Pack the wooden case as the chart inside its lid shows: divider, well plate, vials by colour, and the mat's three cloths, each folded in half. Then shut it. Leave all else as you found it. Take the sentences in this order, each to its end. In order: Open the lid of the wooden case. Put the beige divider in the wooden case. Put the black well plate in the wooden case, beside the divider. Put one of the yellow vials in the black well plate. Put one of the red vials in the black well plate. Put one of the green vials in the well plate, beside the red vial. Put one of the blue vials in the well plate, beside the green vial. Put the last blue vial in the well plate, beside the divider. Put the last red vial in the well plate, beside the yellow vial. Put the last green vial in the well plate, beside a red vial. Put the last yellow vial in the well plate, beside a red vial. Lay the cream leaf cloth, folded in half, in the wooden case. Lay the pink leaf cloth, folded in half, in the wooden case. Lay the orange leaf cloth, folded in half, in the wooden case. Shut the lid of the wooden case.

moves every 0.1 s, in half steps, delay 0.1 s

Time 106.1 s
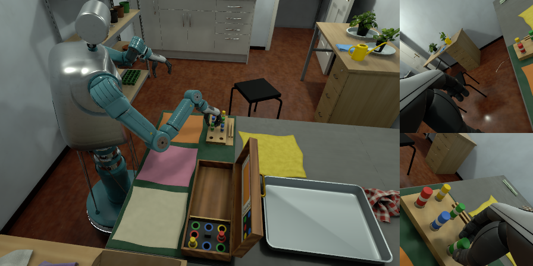C541 R522716520500600500599500514018t515530625i521563626m504564625e458693460 L450676587508600504409509458070t515496625i521411626m504411625e385671621

Rt500505500i500493500m500495500
Rt500500499i500498499m500495500
Rt500500499m500495500
Rt500506498i500494498m500499499
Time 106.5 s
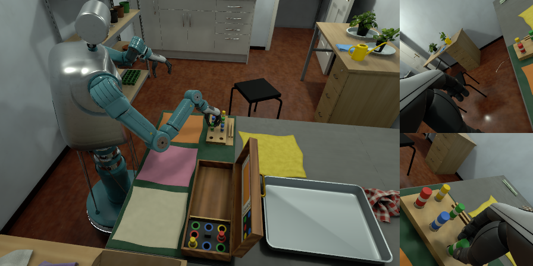C541 R522716520500600501599500514014t515531625i521560626m504559626e458692460 L450676587508600504409509458070t515496625i521411626m504411625e385671621

Rt501512497i500491498
Rt501514497i499491498m500499499
R500496500m500498499
R500474500i499491497m500497499
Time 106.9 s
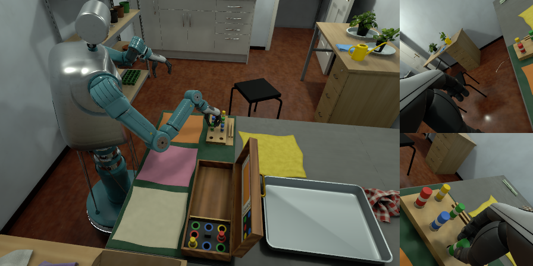C541 R522716520500600501599500514011t515533624i521559626m504559625e458693460 L450675587508600504409509458070t515496625i521411626m504411625e385671621

R500448498
R499424488i499490497
R497414472498500500500
R495432442t502513496i499489496m501496498
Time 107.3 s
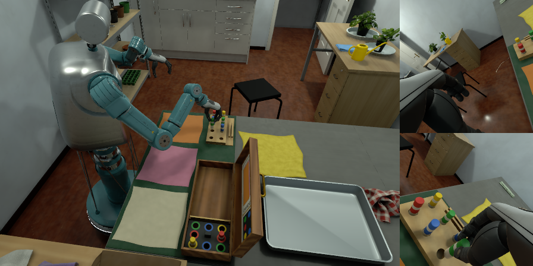C541 R522704518500600501599500514011t515533625i521559626m504559625e460691461 L450675587508600504409509458070t515496625i521411626m504411625e385671621

R494460416t502514496
R499482401t502515496i499488496
R504492397i499489496m500496498
R506496397t503515495
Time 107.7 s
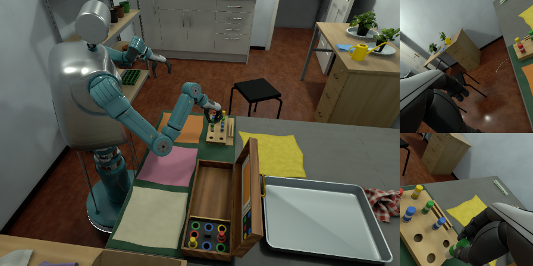C541 R522696500500600500599500514011t514533625i521558626m504559625e462690452 L450675587508600504409509459070t515496625i521411626m504411625e385671621

R508498396
R508498396
R508498396
R508498396
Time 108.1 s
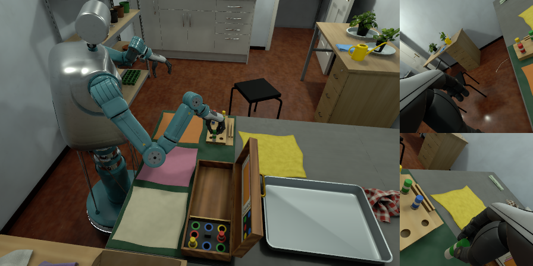C541 R523695478500600500599500514011t515533625i521558626m504559625e457690436 L450675587508600504409509459070t515496625i521411626m504411625e385671621

R508500396
R506500397
R504500397
R502500397
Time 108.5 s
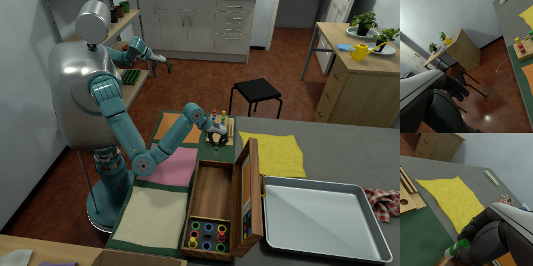C541 R525695456500600500599500514011t515533624i521558626m504559625e451688422 L450675587508600504409509459070t515496625i521411626m504411625e385671621

R500500395
R500500395498502500500
R500498397
R498498398
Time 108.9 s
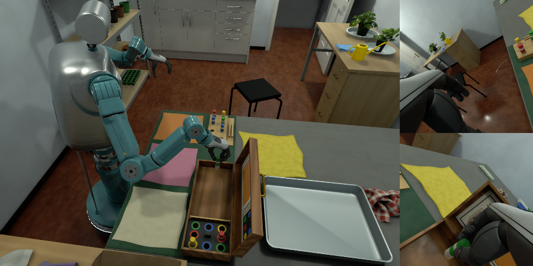C541 R525695434500600500599500514011t515533624i521558626m504559625e444685413 L450675587508600504409509459070t515496625i521411626m504411625e385671621

R496500396
R496500396
R498500396
R498500396
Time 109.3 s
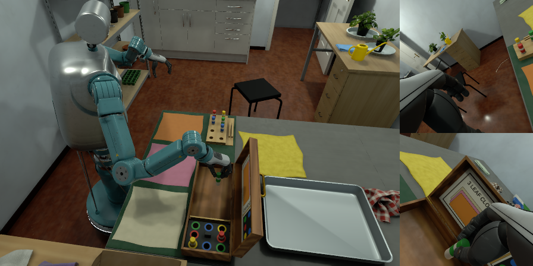C541 R525695412500600500599500514011t515533624i521558626m504559625e440682407 L450675587508600504409509459070t515496625i521411626m504411625e385671621

R496500396
R498498398
R498500398
R498500398
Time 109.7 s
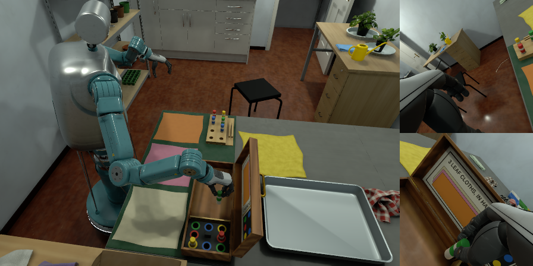C541 R525695390500600500599500514011t515533624i521558626m504559625e439677401 L450675587508600504409509458070t515496625i521411626m504411625e385671621

R498500396
R498500396
R500506397
R504522407
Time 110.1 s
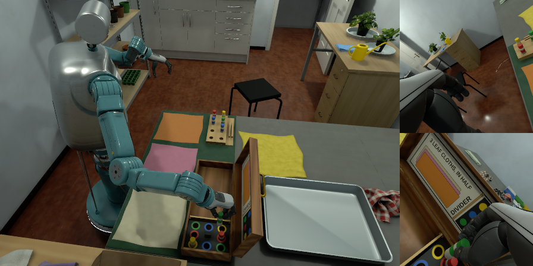C541 R524695368500600500599500514011t515533624i521558626m504559625e442669396 L450675587508600504409509459070t515496625i521411626m504411625e385671621

R503538423
R501546454
R500544484
R502530498
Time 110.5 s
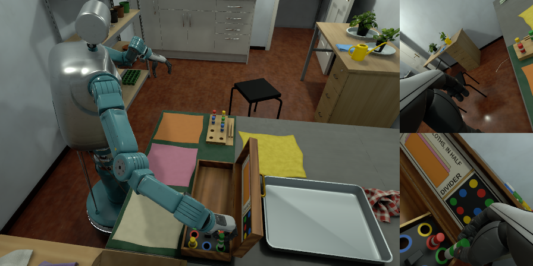C541 R525703354500600500599500514011t515533624i521558626m504559625e448661394 L450676587508600504409509458070t515496625i521411626m504411625e385671621

hold
hold
hold
R500500502
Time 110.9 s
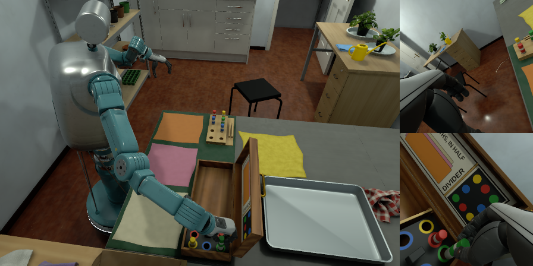C541 R525705354500600499599500514011t515533624i521558626m504559625e449662395 L450675587508600504409509458070t515496625i521411626m504411625e385671621

R500504504
R501506506502498500500
R503506506
R502504502
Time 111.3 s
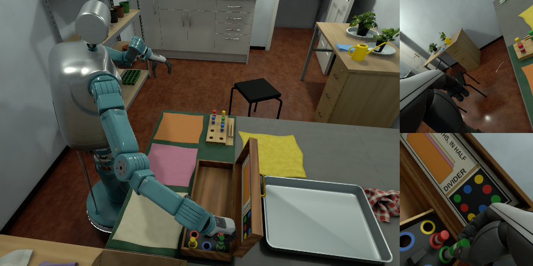C541 R525706355500600500599500514011t515533624i521558626m504559625e448662395 L450675587508600504409509458070t515496625i521411626m504411625e385671621

R500504500
R500504500
R500506500
R500506500
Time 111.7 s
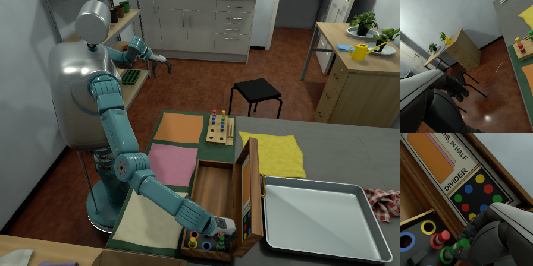C541 R525707355500600500599500514011t515533624i521558626m504559625e449662395 L450675587508600504409509458070t515496625i521411626m504411625e385671621

R500508500
R500508500
R500510500
R500512500
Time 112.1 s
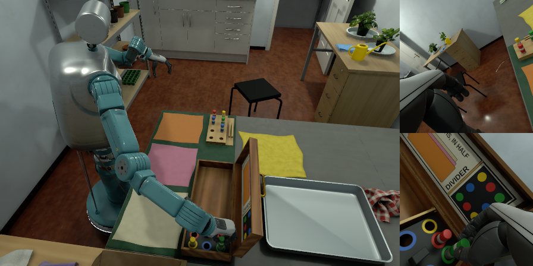C541 R525709355500600500599500514011t515533624i521558626m504559625e449663395 L450675587508600504409509458070t515496625i521411626m504411625e385671621

R500512500
R500510500
R500510500
R500512500
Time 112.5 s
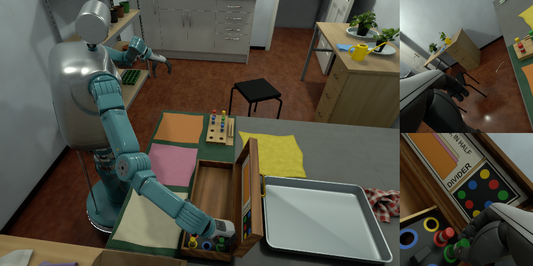C541 R525711355500600500599500514011t515533624i521558626m504559625e449663396 L450675587508600504409509458070t515496625i521411626m504411625e385671621

R500512500
R500510500
R500508500
R500508500
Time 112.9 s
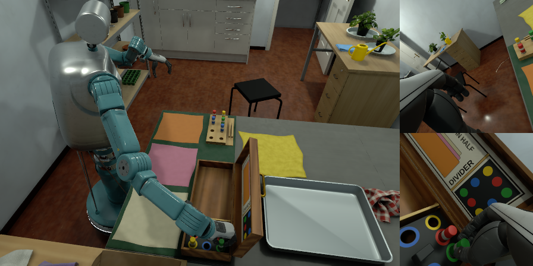C541 R525713355500600500599500514011t515533624i521558626m504559625e450663396 L450675587508600504409509458070t515496625i521411626m504411625e385671621

R500508500
R500506500
R500506502
R500508500
R500500500
